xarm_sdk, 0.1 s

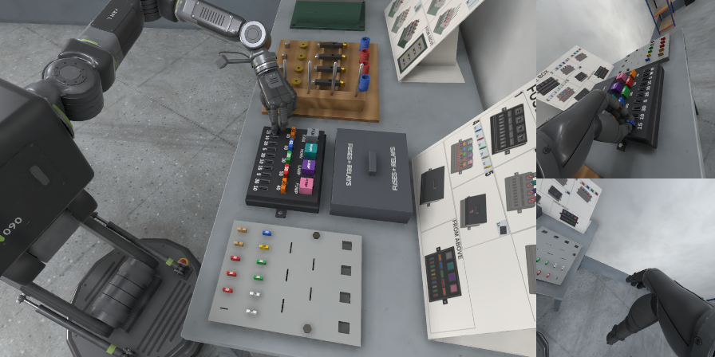R 395 -183 322, 0 0 -100, 100 0 0, 96, tips 15 -12 123, 21 106 124, 4 106 125, -13 107 122, -28 104 102. L 382 462 38, 15 -17 -97, -75 62 -22, 0, tips 14 -44 123, 25 -54 126, 6 -51 124, -10 -43 56, -22 -42 50. Base. Camera 663 -86 655, -30 51 -81, 90 43 -6
right.set_servo_cartesian([394.6, -183.5, 322.4, -179.9, 0.0, 90.0])
right.set_gripper_position(850)
right.move_thumb(14.9, -12.0, 123.1)
right.move_index(21.1, 105.6, 124.2)
right.move_middle(3.9, 106.3, 125.3)
right.move_ring(-12.6, 106.7, 121.6)
right.move_little(-28.1, 104.3, 102.2)
left.set_servo_cartesian([382.3, 462.1, 37.9, -167.0, -2.0, -130.3])
left.set_gripper_position(0)
left.move_thumb(13.9, -43.6, 122.8)
left.move_index(24.6, -54.4, 126.1)
left.move_middle(5.7, -51.2, 123.9)
left.move_ring(-10.1, -43.2, 56.0)
left.move_little(-22.0, -41.9, 50.4)
base.move(0.0, 0.0, 0.0)

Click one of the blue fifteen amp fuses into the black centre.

right.set_servo_cartesian([394.8, -183.4, 322.3, -179.9, -0.1, 90.0])
left.set_servo_cartesian([382.1, 462.8, 35.0, -167.1, -2.1, -130.4])
left.set_gripper_position(4)
left.move_thumb(16.0, -56.5, 117.9)
left.move_index(21.6, -45.4, 123.1)
left.move_middle(5.7, -45.2, 122.0)
left.move_ring(-10.3, -43.3, 55.9)
left.move_little(-21.6, -42.0, 50.3)
base.move(0.1, 0.0, 0.0)
